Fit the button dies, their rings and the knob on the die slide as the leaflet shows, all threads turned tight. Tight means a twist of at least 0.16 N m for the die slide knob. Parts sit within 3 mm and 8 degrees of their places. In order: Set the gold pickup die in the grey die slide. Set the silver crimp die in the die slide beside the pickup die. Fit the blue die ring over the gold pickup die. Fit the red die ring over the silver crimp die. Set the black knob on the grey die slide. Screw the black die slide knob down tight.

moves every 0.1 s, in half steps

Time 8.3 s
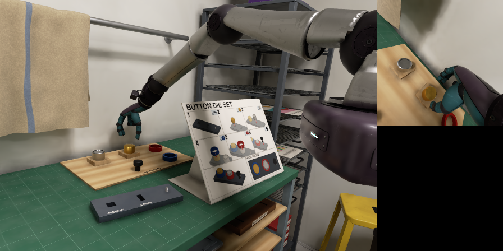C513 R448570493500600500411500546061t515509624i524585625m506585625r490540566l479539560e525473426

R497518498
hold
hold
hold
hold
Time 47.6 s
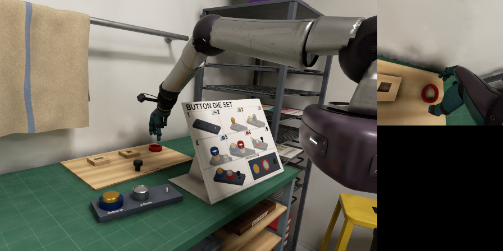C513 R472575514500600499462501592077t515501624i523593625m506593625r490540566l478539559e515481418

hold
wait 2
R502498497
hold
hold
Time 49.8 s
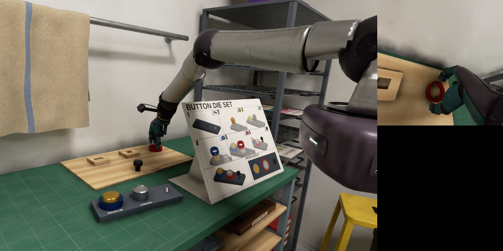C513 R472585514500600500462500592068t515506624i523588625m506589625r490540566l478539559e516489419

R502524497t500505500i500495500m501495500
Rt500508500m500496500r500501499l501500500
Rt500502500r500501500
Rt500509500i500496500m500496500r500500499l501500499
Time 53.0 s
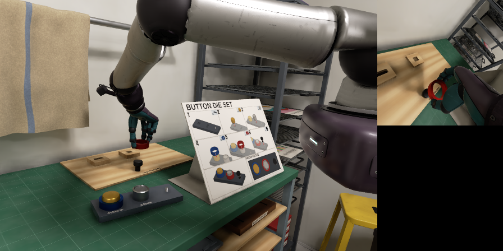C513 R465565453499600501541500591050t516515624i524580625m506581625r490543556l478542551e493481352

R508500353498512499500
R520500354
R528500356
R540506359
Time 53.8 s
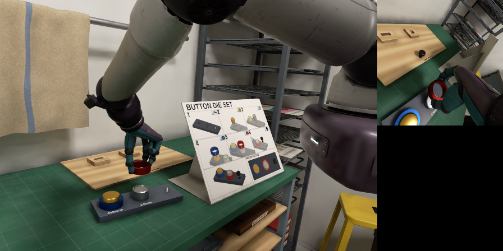C513 R474569411499600500546500589050t516515624i524580625m506581625r490543556l478542551e505478317

R517552466e511534476
R509534487
R504518493
R503506499
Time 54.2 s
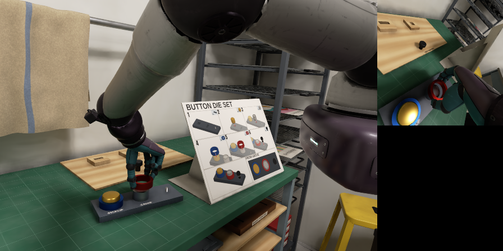C513 R476576406500600500546500589050t516515624i524580625m506581625r490543556l478542551e506482314

hold
Rt501534491i498482497m501482495
hold
hold
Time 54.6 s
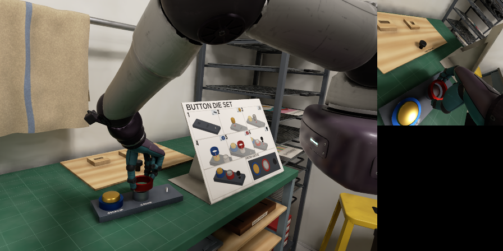C513 R476576406500600500546500589051t515515624i524580625m507581625r490543556l478542551e506483314

hold
hold
R502500504
R504500505
hold
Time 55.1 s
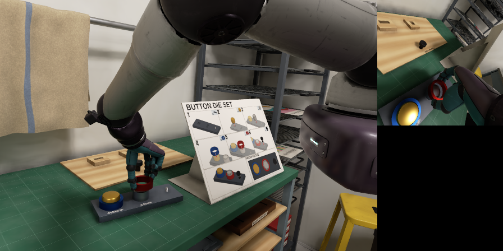C513 R476576407500600500546500589051t514515624i524580625m507581625r490543556l478542551e506483314

hold
hold
Rt504534491
hold
hold
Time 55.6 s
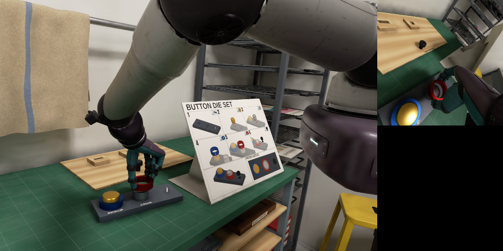C513 R476576407500600500546500589051t515515624i524580625m507581625r490543556l478542551e506483314

R499500502
R496502500499500497500
R496506500
R497508501
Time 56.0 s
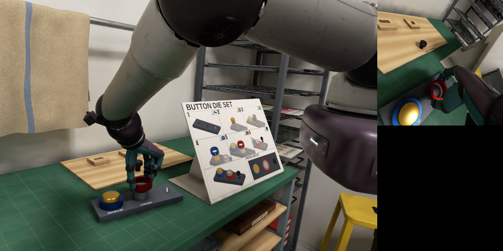C513 R475577406501600500546500589051t516515624i524580625m507581625r490543556l478542551e506483314

R502510501
R502512501
R502512501
R502514501
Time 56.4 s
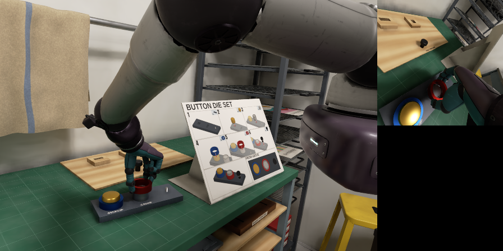C513 R475579406501600500546500589051t516515624i524580625m507581625r490543556l478542551e505485315

R503514502
R503514502
R502512501
R502512501
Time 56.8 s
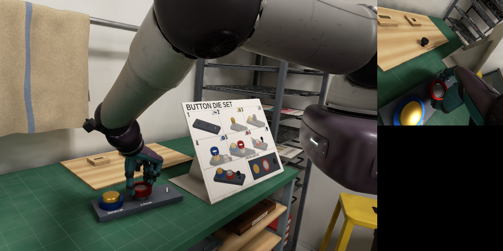C513 R475581406501600500546500589051t516515624i524580625m507581625r490543556l478542551e505486315

R502512501
R502514501
R502514501
R502514501
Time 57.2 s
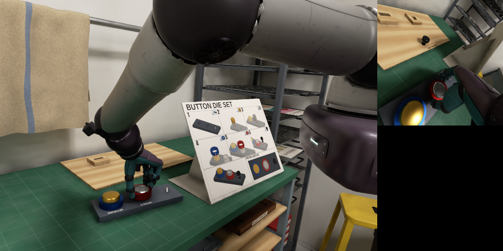C513 R475583406501600500546500589051t516515624i524580625m507581625r490543556l478542551e505487315

R502512501
R502512501
hold
hold
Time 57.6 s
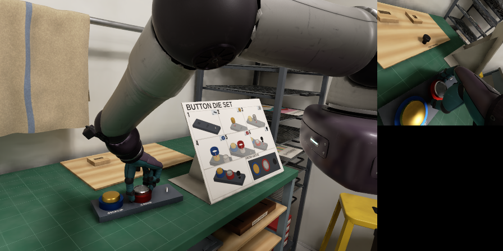C513 R475585406501600500546500589051t515515624i524580625m507581625r490543556l478542551e505489316

hold
Rt501520497i499490499m500490498
R502502501t500502500i500499500m500499500
Rt500498500i500502500m500502500
Rt500497500i500504500m500504500
Rt500489499i500509500m500509500r500499502l500499501
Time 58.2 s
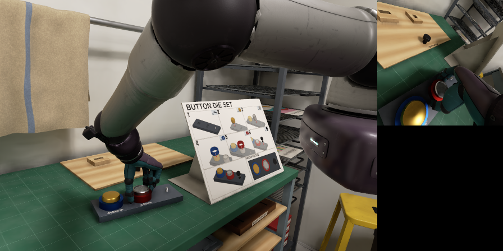C513 R475585406501600500546500589057t515512624i524583625m507584625r490543556l478542551e504489316

Rt500488500i500510500m500510500r500498504l500499503
Rt500490500i500506500m500507500r501496505l501498506
Rt500499500i500499500m500504500r500498506l501499504
R503496502m500501500
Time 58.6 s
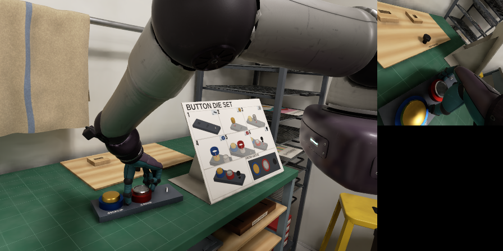C513 R475585406501600500546500589074t515502624i524590626m507593625r490540562l478540556e505489316

R503482502t500503500m499500500l501499503
R503462502m500498500r500500502
R502442504500504500500m500496500r500500502
R501430510500510500500m500496500r500500502l500500502
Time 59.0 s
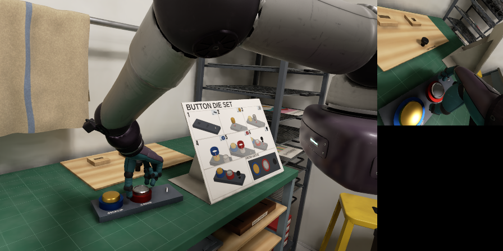C513 R475580407501600500547500589070t515504624i524589626m507591625r490540565l479539558e505486315

R496422533500522500500
R490422560499532502500t500506500i500495500m500495500r500500501l500500501e475478550
R483432594501542503500t500502500i500499500m500497500
R478450616499546502500t500510500i500496500m500496500r500500499l500500499
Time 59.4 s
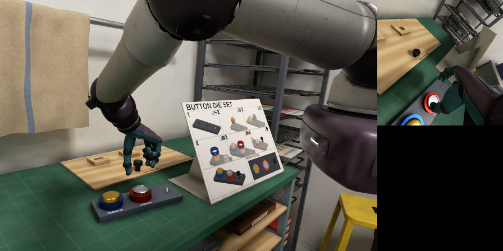C513 R473568416500600500561500579063t515508624i524586626m506586625r490540566l479539560e502481321

R477470633500550500500t500504500i500496500m500496500r500501500l501500500
R476484639500550500500t500505500m500495500
R475496643502550501500t500503500i500496500m500495500r500500501l500500501
R475506640501550503500t500504500m500498500
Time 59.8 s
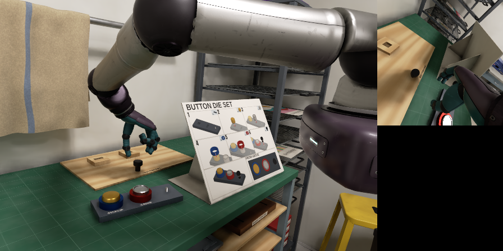C513 R468566437500600500580500560052t515514624i524581626m506581625r490540566l479539560e494485345

R478518631501548503500t501517498i499491499m500492498r500500498l500500498
R482528614501542503500t500504500i500497500m500497500r500500499l501500500
R490536583500532500500t500513498i500492499m500492499r500500498l501500498
R493538552500520500500t499492501i501503500m500503501r500500501l500500501
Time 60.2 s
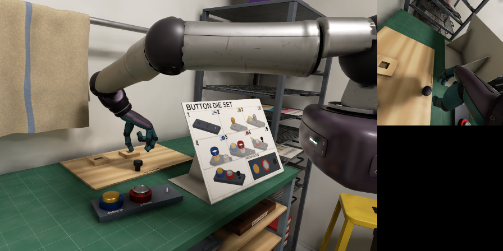C513 R465570454500600500591500541034t516525623i524574625m506574625r490540565l479539558e494492372

R497528527i500503500
Rm500504501
R501506503
Rt500498500
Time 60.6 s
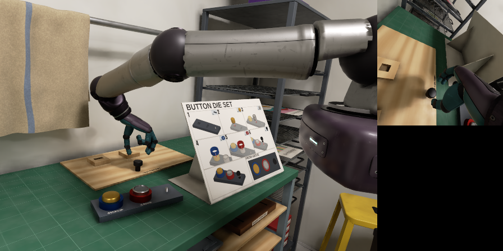C513 R464573456500600500592500538047t515516625i523579625m506578626r490540566l478539560e495496379

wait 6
R501498498
hold
hold
R501512498
R501524498499500502500
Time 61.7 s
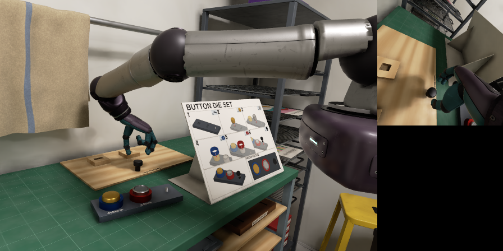C513 R464573456500600500592500538048t515515624i523579625m506578626r490540566l478539560e495496379

R503538499
R503542499t500505500i500495500m500494500
R503542499
R501536498t500505500m500494500
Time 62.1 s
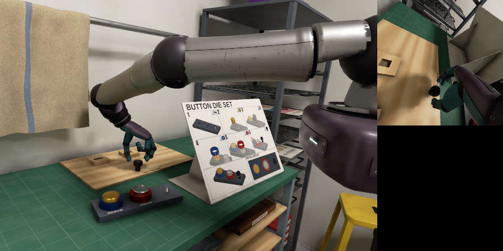C513 R464580456500600500592501538041t515518625i523575625m506574626r490540566l478539560e496500381

R503524499t500505500i500495500m500496500
Rt500500499i501500500m500499500
Rt501508499i500496500m500496499r500500499l501500499
Rt500504500i500496500m500495500r500500501l501500500
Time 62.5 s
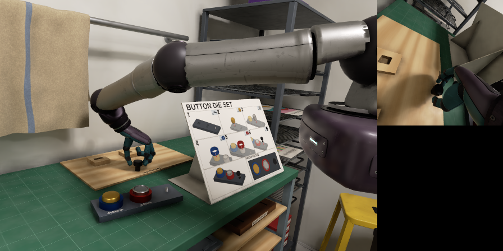C513 R464583456500600500592501538034t515522624i524572625m506571625r490540566l479539559e497501382

Rt500510500i500488500m500488500
Rt499509500i500489500m500493500r500500501
Rt500505499i500499500m500498499
Rt502519494i498496498m499494496r500500497l500500498
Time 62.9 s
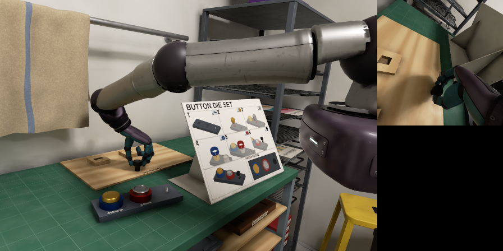C513 R464583456499600500592501538025t515525625i524565626m507565626r490540566l479539560e496501382

Rt504530488i498491495m499488493
Rt503522492i498491496m499490495r500500497l501500497
Rt502522493i498486496m500486495r500500497l501500497
Rr500500497
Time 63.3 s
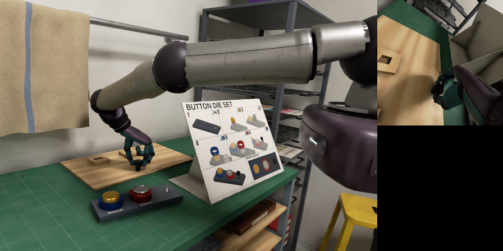C513 R464583456500600500592501538023t516529624i524568625m506566625r490540563l479539556e497502382

Rr500500497l500500498
Ri499487497r500500497l500500498
hold
Rt502524492i499489497r500501497l500501498
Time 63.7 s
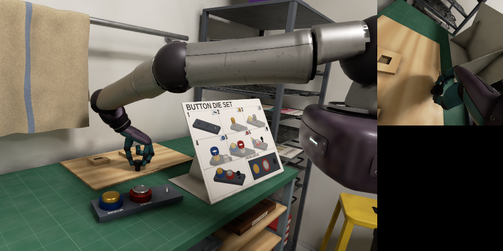C513 R464583456500600500592501538023t516527624i524566625m506565625r490540559l479539554e497501382

R503496499
R503482499500502500500e500498496
R502464497500506500500m499488495r499501499l500501499
R504440490500516500500
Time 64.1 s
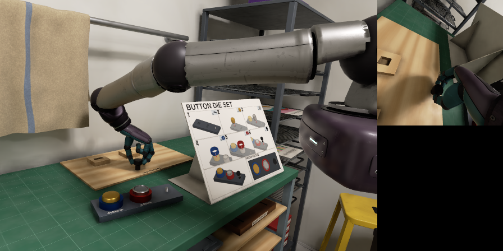C513 R464581456500600500593500537023t516527624i524566626m506565625r490541557l479541552e496501381

R507424478500526500500
R515418455500536500500m500488495r500501499l500501499
R522426429500542500500
R527446406500544500500t502526491i497488496m500487495r500501499
